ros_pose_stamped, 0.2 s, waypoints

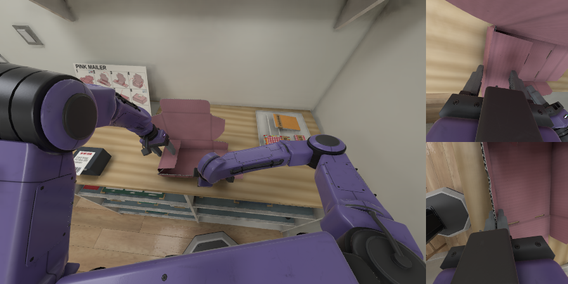R 394 5 859, 30 21 -93, 95 -17 27, 7. L 517 149 902, -4 -24 -97, -16 -96 24, 59. Base. Head -8 52. Camera 124 -11 1448, 61 -8 -79, -14 -99 0
right_pose: {position: {x: 0.3938, y: 0.0045, z: 0.8592}, orientation: {x: 0.741, y: 0.645, z: 0.186, w: 0.019}}
right_gripper: {position: 0.0071}
left_pose: {position: {x: 0.5170, y: 0.1491, z: 0.9023}, orientation: {x: 0.989, y: -0.080, z: -0.009, w: 0.123}}
left_gripper: {position: 0.0586}
base: {forward: 0.0000, left: 0.0000, turn_left: 0.000}
head: {pan: -0.138, tilt: 0.909}

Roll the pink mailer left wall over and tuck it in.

right_pose: {position: {x: 0.4066, y: 0.0022, z: 0.8592}, orientation: {x: 0.757, y: 0.640, z: 0.083, w: -0.102}}
right_gripper: {position: 0.0000}
left_pose: {position: {x: 0.5175, y: 0.1488, z: 0.9010}, orientation: {x: 0.989, y: -0.080, z: -0.011, w: 0.125}}
left_gripper: {position: 0.0587}
base: {forward: 0.0002, left: 0.0000, turn_left: 0.000}
head: {pan: -0.134, tilt: 0.908}
